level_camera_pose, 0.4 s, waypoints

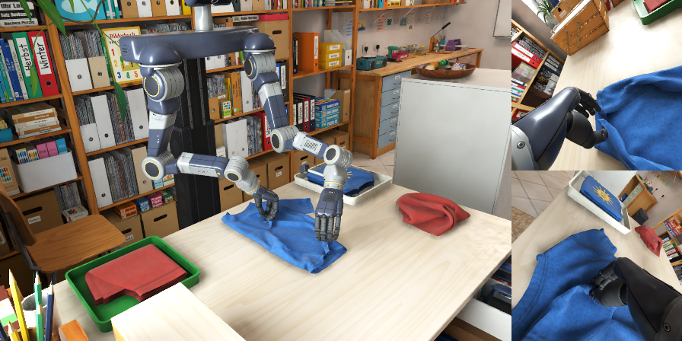R 1 695 1245, -4 100 -2, 90 4 43, 0, tips 17 42 125, 24 54 126, 4 49 125, -13 47 122, -28 49 109. L 177 646 1035, 1 100 0, 40 0 92, 37, tips 15 -21 124, 21 -73 126, 4 -73 125, -12 -73 122, -28 -75 109. Base. Camera 717, -2 38 92, 100 5 0
R500674561496600498590504543000t500500500i500500500m500500500r500500500l500500500 L544661509501600500540500592037t500500500i500500500m500500500r500500500l500500500 B500500500

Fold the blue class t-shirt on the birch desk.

Rt503534482i496480491m501492496 L545658524501600500543500590037t500501500m500499500
